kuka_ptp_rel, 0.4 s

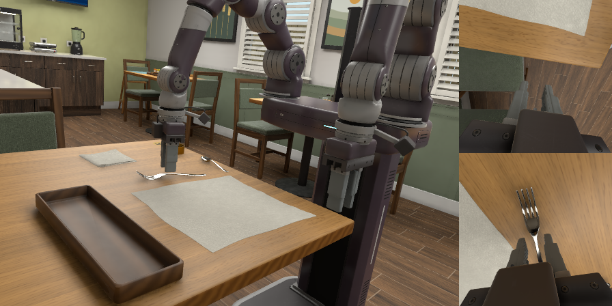R joints 4 39 22 99 -1 20 12, 440 -214 35, -1 0 -100, -27 -96 1, 29. L joints 10 16 32 115 1 17 -101, 350 241 90, -1 0 -100, -100 0 1, 26. Torso joints 657. Base. Camera 940 559 332, -66 -71 -26, -75 65 10

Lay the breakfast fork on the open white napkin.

R: PTP_REL {A1 0.05, A2 1.59, A3 0.39, A4 -1.00, A5 -0.04, A6 -0.98, A7 -0.01}
